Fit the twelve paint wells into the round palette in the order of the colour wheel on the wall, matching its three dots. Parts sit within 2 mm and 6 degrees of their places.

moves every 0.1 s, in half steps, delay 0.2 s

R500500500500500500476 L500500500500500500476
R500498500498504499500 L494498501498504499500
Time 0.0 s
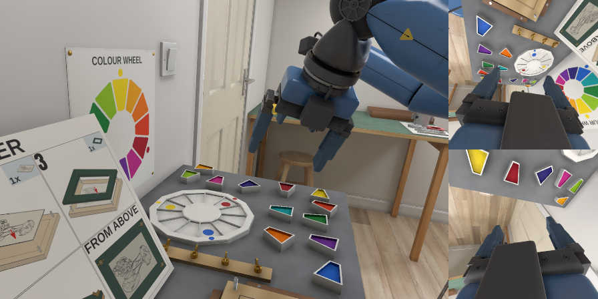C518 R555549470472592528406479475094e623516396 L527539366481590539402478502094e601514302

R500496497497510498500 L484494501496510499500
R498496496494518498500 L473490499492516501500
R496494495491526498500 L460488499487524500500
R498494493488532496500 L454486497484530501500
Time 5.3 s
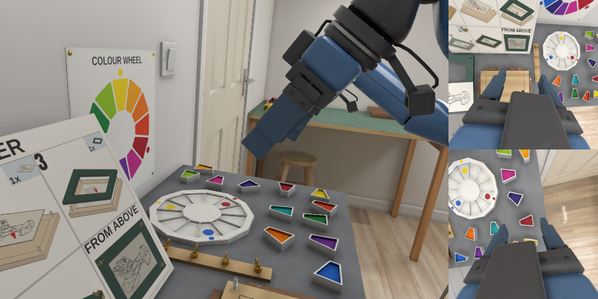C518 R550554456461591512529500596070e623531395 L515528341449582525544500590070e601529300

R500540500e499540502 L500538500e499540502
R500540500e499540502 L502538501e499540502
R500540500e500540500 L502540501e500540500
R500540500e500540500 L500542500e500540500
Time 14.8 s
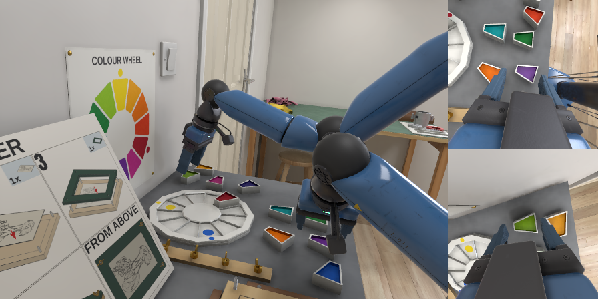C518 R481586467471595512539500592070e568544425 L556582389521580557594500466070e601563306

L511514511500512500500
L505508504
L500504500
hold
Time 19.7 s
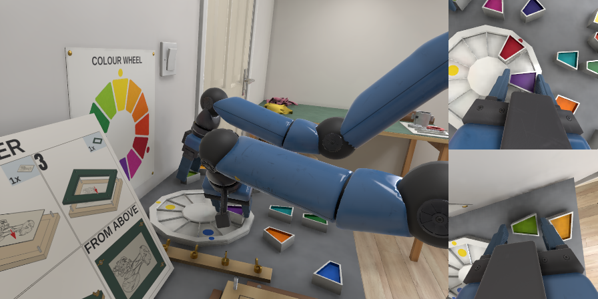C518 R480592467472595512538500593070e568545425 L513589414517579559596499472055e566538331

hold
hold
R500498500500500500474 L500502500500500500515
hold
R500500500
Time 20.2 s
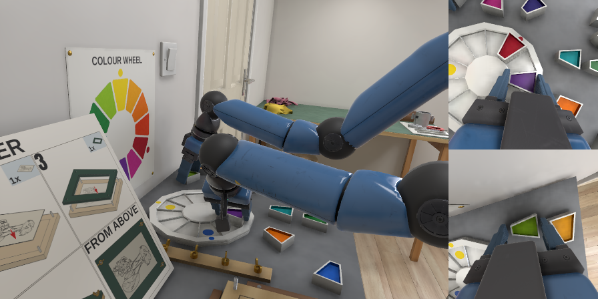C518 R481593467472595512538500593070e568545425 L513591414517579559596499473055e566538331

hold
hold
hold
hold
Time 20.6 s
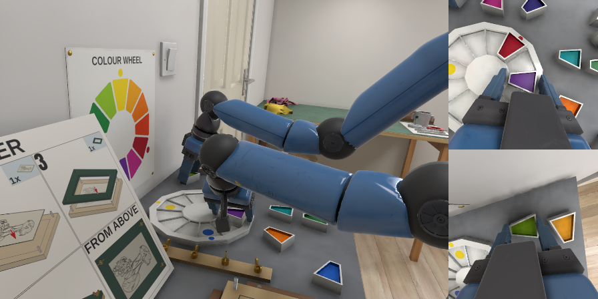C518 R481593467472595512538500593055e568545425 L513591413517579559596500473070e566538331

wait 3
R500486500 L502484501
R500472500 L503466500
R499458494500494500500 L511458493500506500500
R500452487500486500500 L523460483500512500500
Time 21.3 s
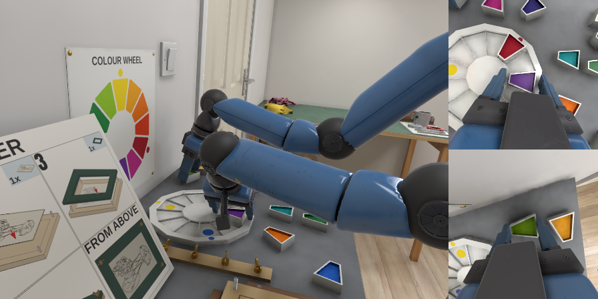C518 R481592467472595512538500593055e568545425 L513590414517579559596499473070e566538330

R502458478500478500500 L538474471500522500500
R499472472500470500500 L551492464500530500500
R499486469500464500500 L557500458500534500500
R499494469500464500500 L560500458500534500500
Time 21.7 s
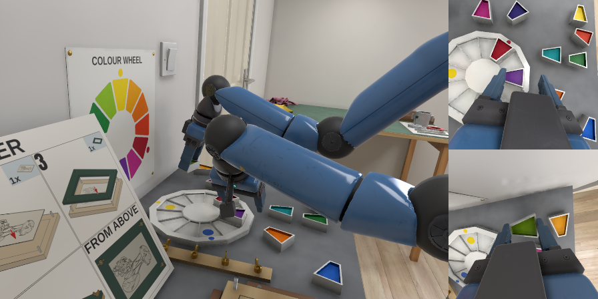C518 R480582464470595508526500597055e568544425 L519582409524579556592500461070e568541328

R499500469500464500500 L559500460500534500500
R497500468500464500500 L554502463500532500500
R497498468500464500500 L540508471500524500500
R497498468500462500500 L527514481501516498500
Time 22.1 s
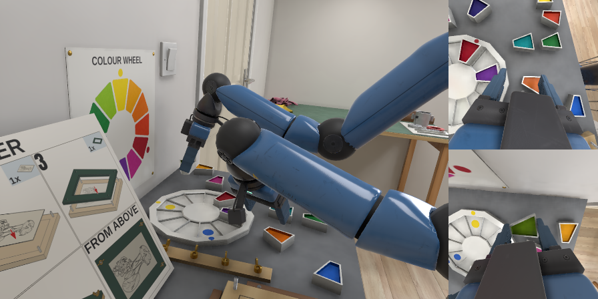C518 R480581457469595500498499600055e568545424 L532582400537579549580501439070e573546324

R497498468499462502500 L515512491
R499500469498464499500 L504506498498502499500
R499500469498464499500
R497498468500464500500 L500500500
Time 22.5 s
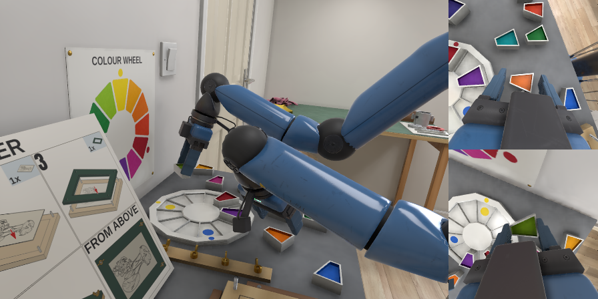C518 R479581450470595492473499596055e567545423 L537584396542579546573501432070e576549322

R499500466500464500500
R499500469500462500500
R499498469500462500500
R497498468500464500500
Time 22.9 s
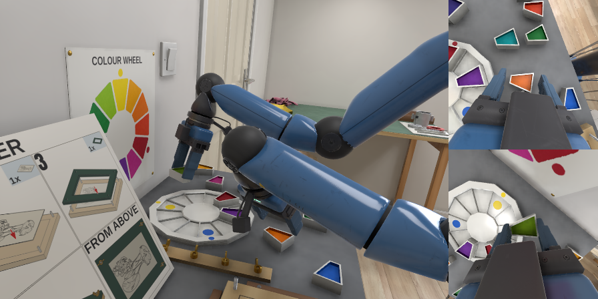C518 R479581442475595483444500583055e566544422 L537584396542579545573500432070e576549323

R497498468500464500500
R499498469500464500500
R500500467500464500500
R499498466500462500500
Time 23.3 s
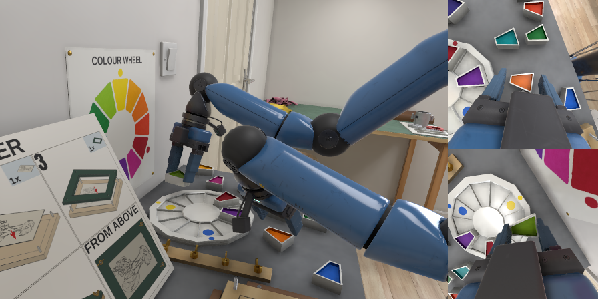C518 R478581435480595477423500564055e563542421 L537584396542579545573500432070e576549323

R497498468500462500500
R499498469500464500500
R499500469500464500500
R497498468500464500500
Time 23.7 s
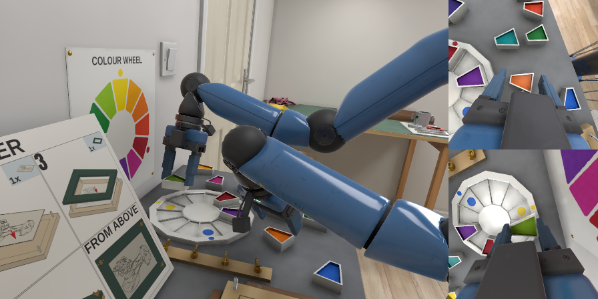C518 R478581428488595472408500540055e560540420 L537584396542579545573500432070e576549323

R499498466500464500500
R499498466500464500500
R499498469500464500500
R499500469500464500500
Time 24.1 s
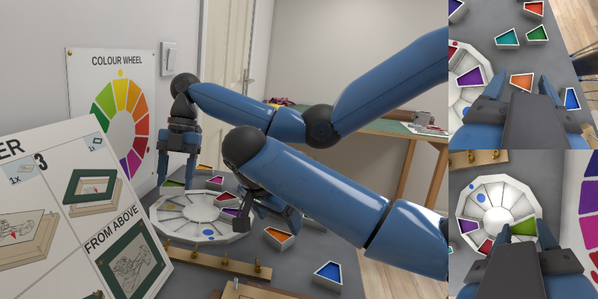C518 R477581421496595470401500513055e556537417 L537584396542579545573500432070e576549323

R498502470500466500500
R498504473500468500500
R500512480500476500500
R500514487500486500500
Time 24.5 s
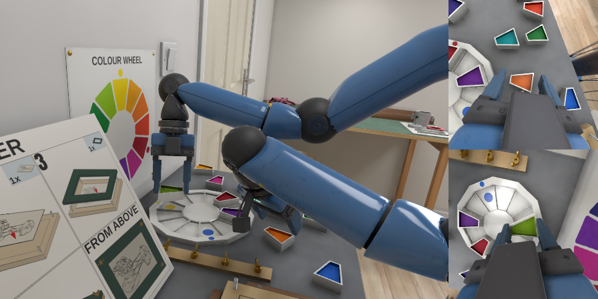C518 R477582414504595470401500485055e552533415 L537584396542579545573500432070e576549323

R501512493500492500500
R500506497
R500502500
hold
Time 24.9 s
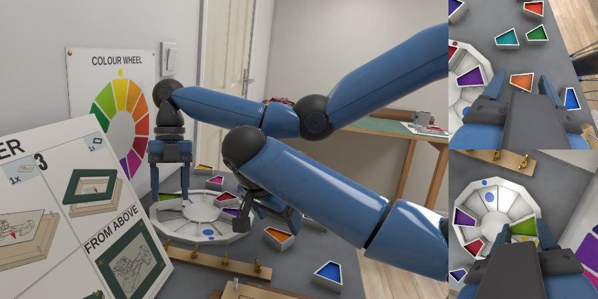C518 R477584412508595471403500475055e550532413 L537584396542579545573500432070e576549323

hold
R502510501 L500514500
R500522503 L500528500
R499526502 L500530500
R500520500 L500524500
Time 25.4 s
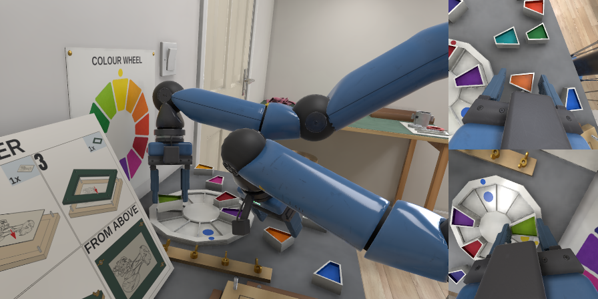C518 R477586412508595471403500475055e551532413 L537587396542579545573500432070e576549323

R501516498 L501518498
R500512500 L503510500
R500506500
R500502500500502500500 L500500500
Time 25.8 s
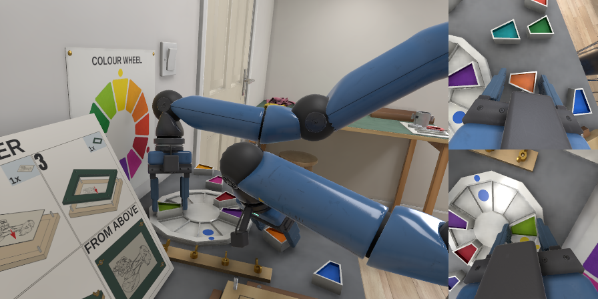C518 R477591412508595471403500475055e551532413 L537592396542579545573500432070e576549322

hold
R500502500500500500500
R500502500500500500515 L500500500502502501474
hold
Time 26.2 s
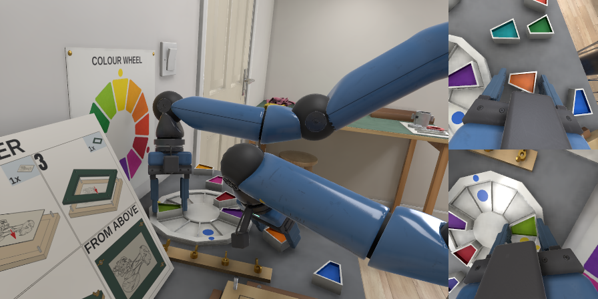C518 R477591412507595470403500476055e550532413 L537592396542579545573500432070e576549322

L500500500500500500500
hold
hold
hold
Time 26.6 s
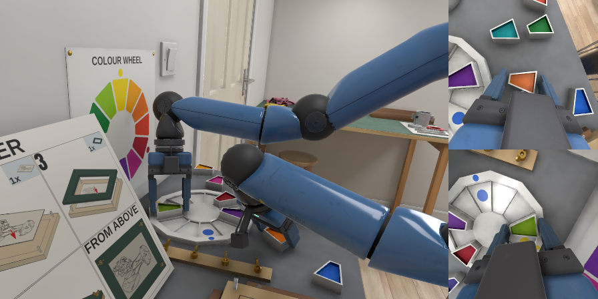C518 R477591412507595470403500476070e550532413 L537592396542579545573500431060e576549322

hold
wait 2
R500482500 L500486500
R503464500 L500472500
R509454502498506499500 L496458499500494500500
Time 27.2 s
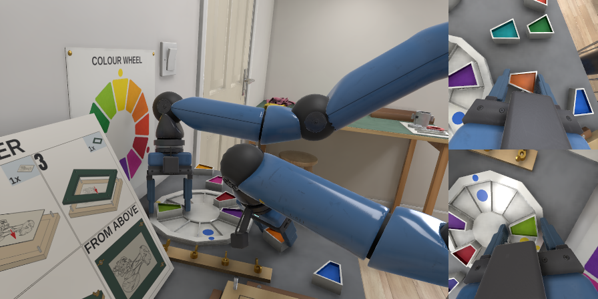C518 R476591412507595470403500476070e550532413 L537592396542579545573500431055e576549322

R514454505496512499500 L490456497500486500500
R521470509496522499500 L481470493500478500500
R527488511493530499500 L475488490501470498500
R533498513491534498500 L470496490501466498500
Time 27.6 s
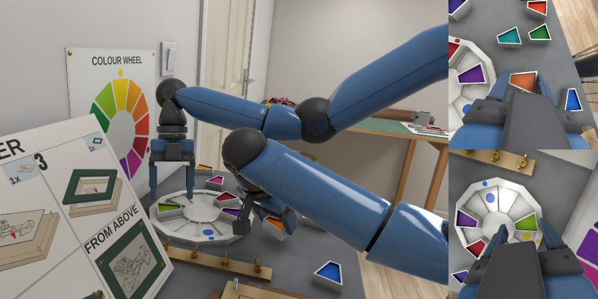C518 R478583413506595469402500481070e552534414 L535584396539579547576501435055e576549322

R533500513491534498500 L469498491500464500500
R533500513490534500500 L469500491500464500500
R535500514489536501500 L469500491500464500500
R535498514492536501500 L470500490500464500500
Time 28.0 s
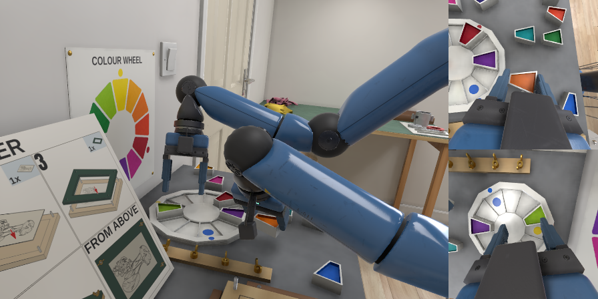C518 R484581415498593463400500505070e561542416 L529583394527579555590500456055e578552318

R533496513492534501500 L470498490500464500500
R533494513490534503500 L472498491500466500500
R533490513490536503500 L472498491499470502500
R533488513492536504500 L479496494500476500500
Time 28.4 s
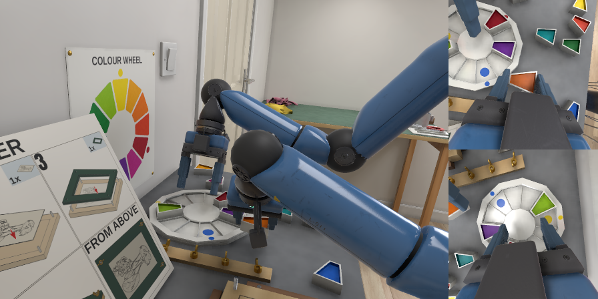C518 R492581418486590459405500532070e572550416 L522583392511579561598500482055e582554314

R535488514492534504500 L488496496500484500500
R533486513492534504500 L494500498
R533486513494534505500 L498502499
R531488512494532505500
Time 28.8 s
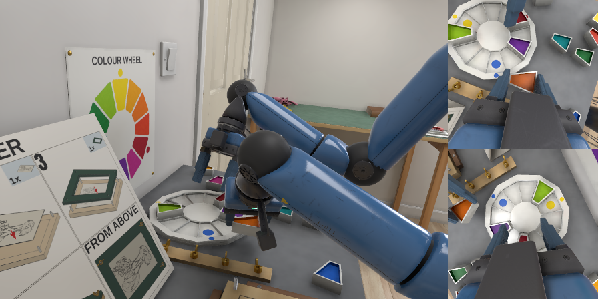C518 R499578421472587459417500556070e584556415 L518582390500579562600500501055e583556313

R527490511494530505500
R521492509496522505500
R514494505498514503500
R506500502499508502500
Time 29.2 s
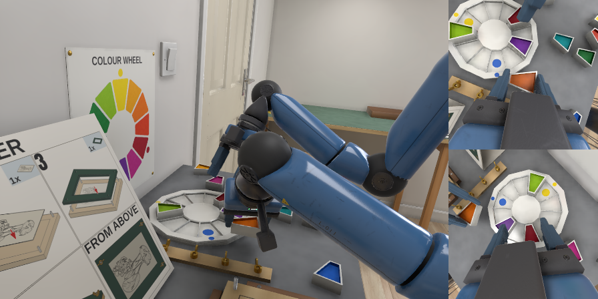C518 R505576424460584463432500573070e594561412 L517582390499579561600500501055e583556313

L500500500500498500500
R500502500
hold
hold
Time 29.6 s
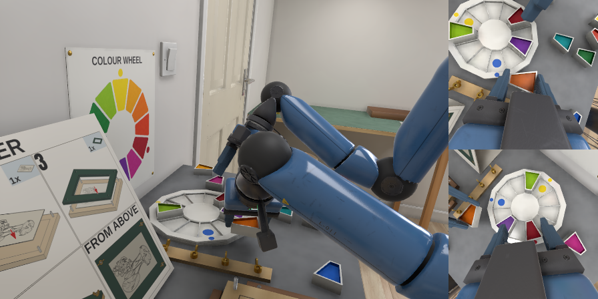C518 R508575425455582466440500580070e598562411 L517582390499579561600500502055e584556313

L500498500
B499496500
B497488500
B495480500
B493473500
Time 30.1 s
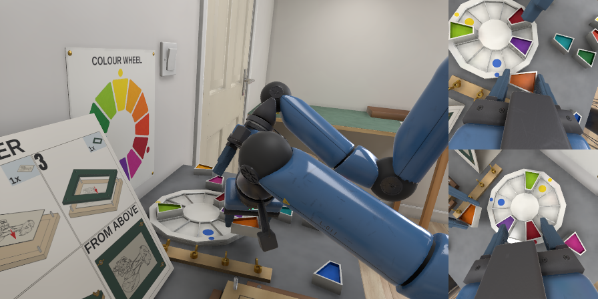C518 R508575425455582466440500580070e598562411 L517582391499579562600500502055e584556314

B491466500
B489460500
B489457500
B488454500
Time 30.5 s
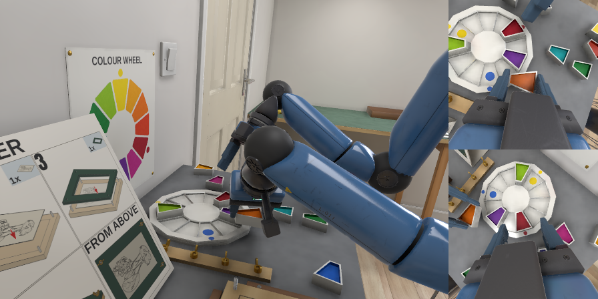C518 R510575434455582466440500580070e601562423 L520582400499579562600500502055e587556325

B488453500
B488454500
B488456500
B489458500
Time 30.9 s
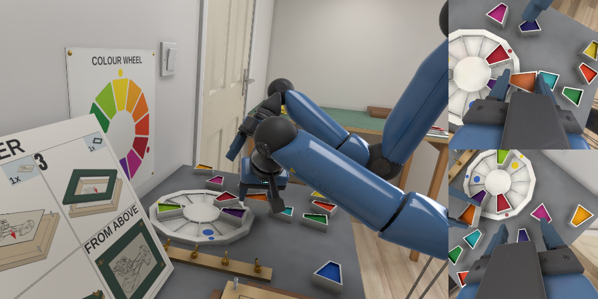C518 R517575457455582466440500580070e607562443 L526582422499579561600500502055e592556345

B490463500
B492469500
B494476500
B496483500
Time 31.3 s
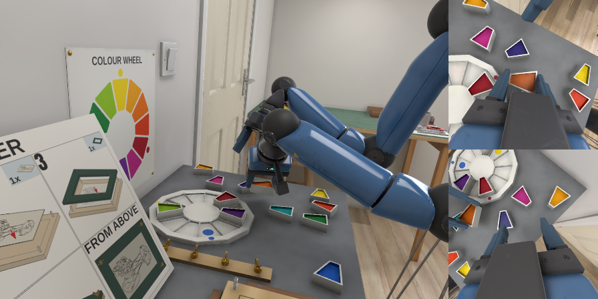C518 R522575475455582466440500580070e612562461 L531582441499579561600500502055e598556363

B498492500
hold
hold
hold
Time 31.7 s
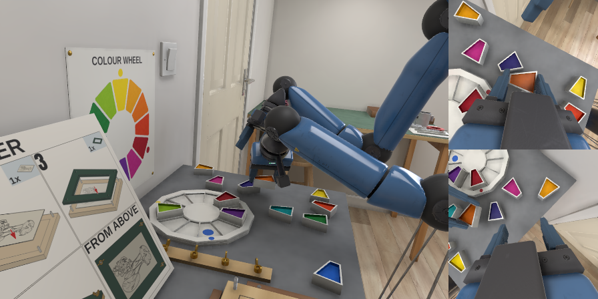C518 R524575483455582466440500580070e614562469 L533582449499579561600500502055e600556371

hold
hold
L496494499500494500500
L488488496500486500500
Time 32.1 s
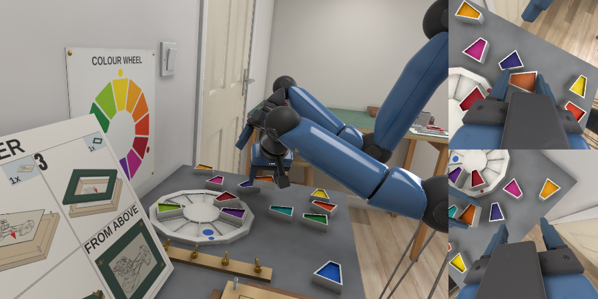C518 R524575482455582466440500580070e614562469 L533582448499579562600500502055e600556371

L481490493500476500500
L475498490500470500500
L471500492500466500500
L469500491500464500500
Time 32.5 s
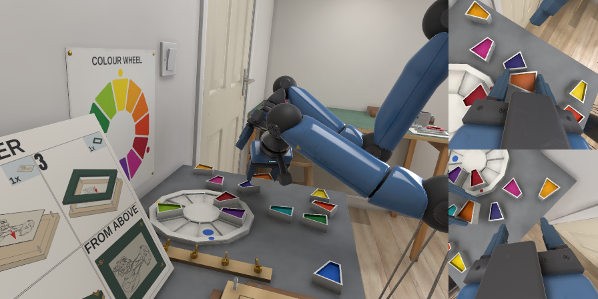C518 R524575483455582466440500580070e614562469 L531581447493579561599500512055e600556371

L467500490500462500500
L467500490500462500500
L469498491500462503500
L469498491500462503500
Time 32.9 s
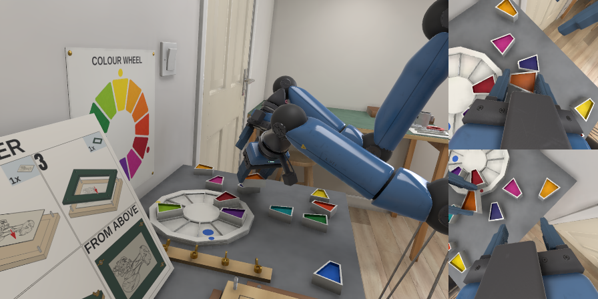C518 R524575483455582466440500580070e614562469 L524581445477579557592500539055e602557370

L467498490500464500500
L467498490500464500500
L469498491500462500500
L469500491500462500500
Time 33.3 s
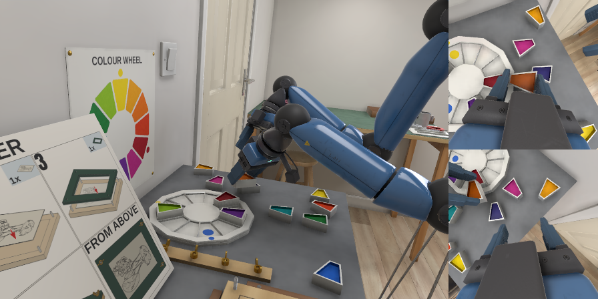C518 R524575483455582466440500580070e614562469 L516581443461579548578500563055e602557371

L467500490499464502500
L467498490499464502500
L467498490500462500500
L470500490500462500500
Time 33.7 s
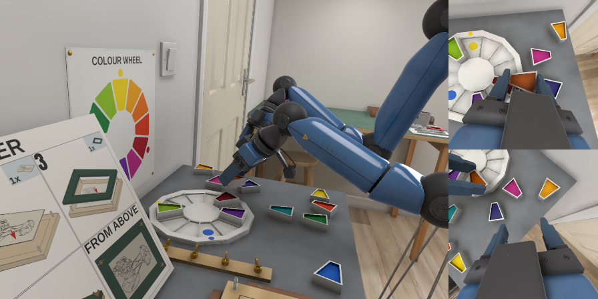C518 R524575483455582466440500580070e614562469 L509581441449579535557500582055e601555374

L469498491500464500500
L469498491500464500500
L467498490500462500500
L467498490500462500500
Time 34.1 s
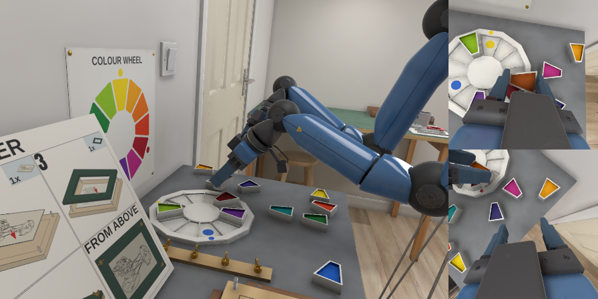C518 R524575483455582466440500580070e614562469 L502581439441579519531500595055e597552379

L469498491500464500500
L470500490500464500500
L472498491500466500500
L473498492500468500500
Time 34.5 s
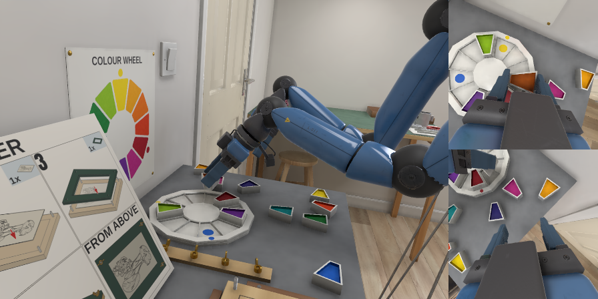C518 R524575483455582466440500580070e614562469 L495581437438579502503500600055e591546385

L481506495500476500500
L488512496500484500500
L494510498
L498506499
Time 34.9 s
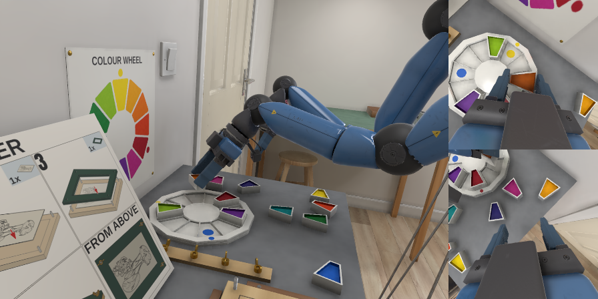C518 R524575483455582466440500580070e614562469 L489582435440579487479500598055e585539391

hold
hold
hold
L500510497
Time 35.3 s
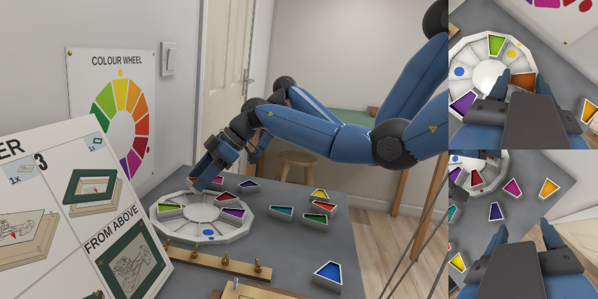C518 R524575483455582466440500580070e614562469 L488583435440579485476500597055e584537392

L499522494
L501526496
L501522498
L500516500
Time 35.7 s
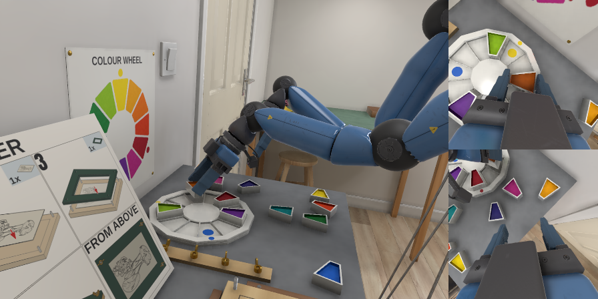C518 R524575483455582466440500580070e614562469 L488587434440579485476500597055e584538391

L500512500
L500506500
hold
hold
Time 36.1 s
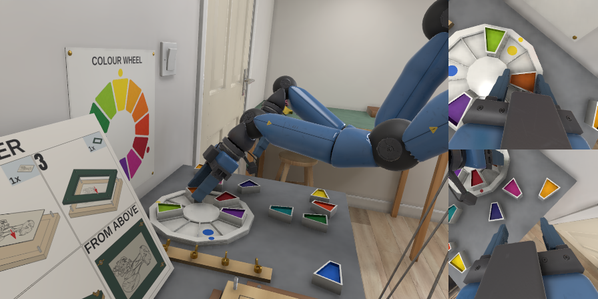C518 R524575483455582466440500580070e614562469 L488590434440579485476500597055e584537391

L500500500500500500515
hold
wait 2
L500500500
hold
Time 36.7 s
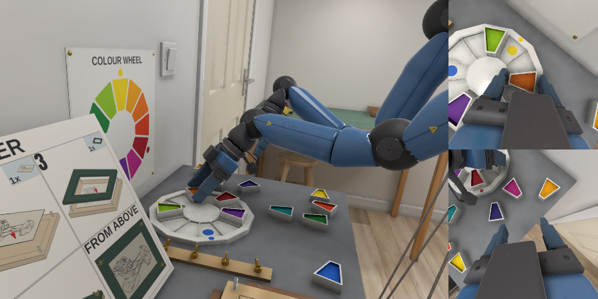C518 R524575483455582466440500580070e614562469 L488590434440579485476501597070e584537391

R505500491500498500500 L502490501
R514502475500494500500 L502472501
R525504454500486500500 L508460493500502500500
R538508431500480500500 L517456481500506500500
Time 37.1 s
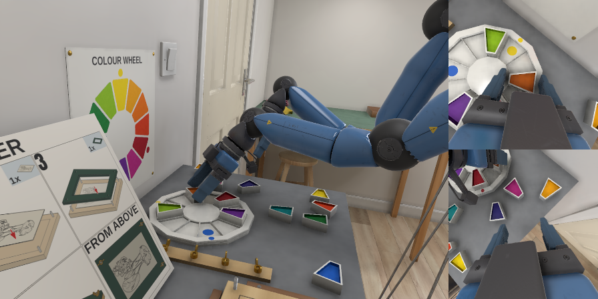C518 R525575481455582465439500579070e614562468 L488589434440579485476500597070e584537391

R546510414500476500500 L535468464498512499500
R551510405500474500500 L552484449498516499500
R552510404499474502500 L562496437501520498500
R552512404497474500500 L567500430501522498500
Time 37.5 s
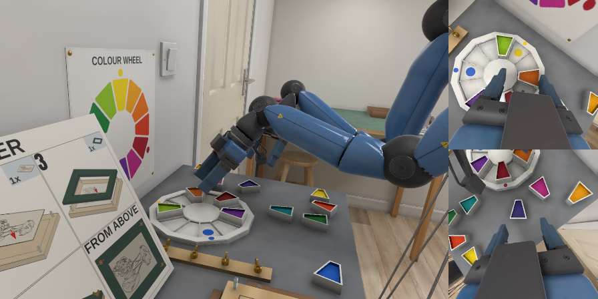C518 R533577465461582459427500569070e621564463 L494581429440579489483501599070e589544387

R552512404498474499500 L569502430498524499500
R553510405500472500500 L571502428498524499500
R552508406500472500500 L569502430500524497500
R551504405498474499500 L571502428500524497500
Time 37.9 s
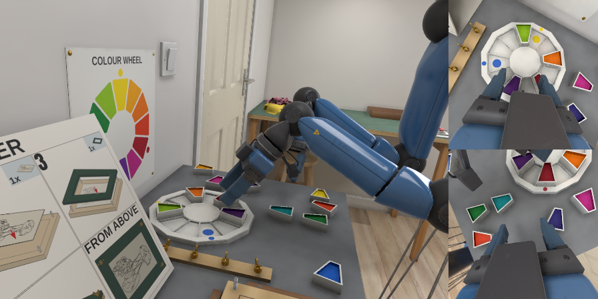C518 R544580444470582452415500553070e632565458 L508581414439580500500500600070e604557372

R548502408497474500500 L569502430498524499500
R546502414497476500500 L569502430498524499500
R539508429498480499500 L569500430500524497500
R526514450500486500500 L569500430500524497500
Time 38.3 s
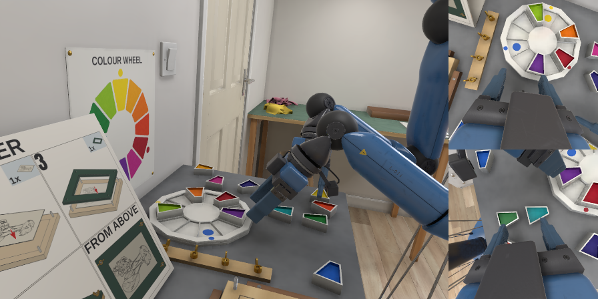C518 R555581423480582447406500535070e640565457 L524581399441580511519501598070e620564357

R515514471500492500500 L569502430498522499500
R507510488498496499500 L569502430498522499500
R500504497 L567502433500522497500
L563504438500522497500
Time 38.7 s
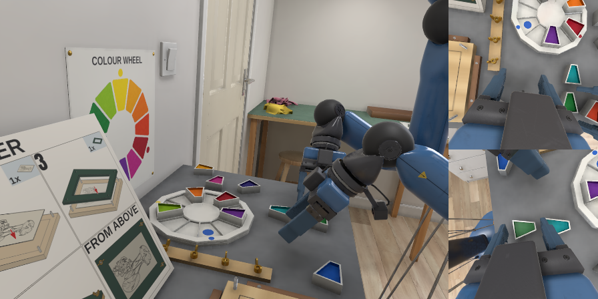C518 R561584414485582445404500526070e643565458 L537581385445581520534500594070e638565347

L552510449498518499500
L538516464498512499500
L522516479500508500500
L507512491
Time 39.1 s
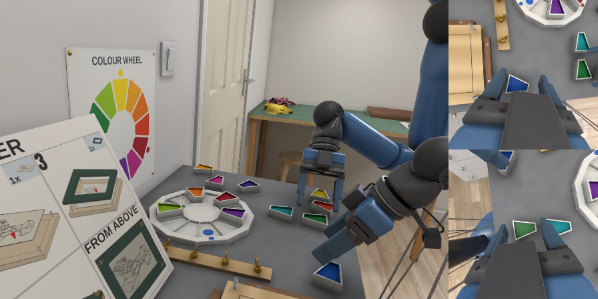C518 R561584413486582445403500526070e642565458 L552582371450582529550500587070e654563347

R500500500
hold
hold
R500514500
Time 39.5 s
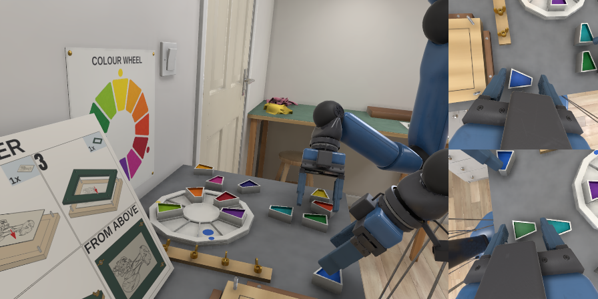C518 R560584414486582445403500526070e642565458 L554584369451582530552500585070e658562348

R500528497499500502500
R501530498
R502526501
R500518500
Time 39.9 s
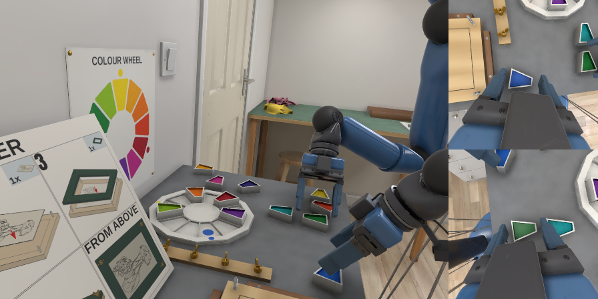C518 R560588413485582444403500526070e644565458 L554584369451582530552500585070e658562348

R500510500
R500504500
hold
hold
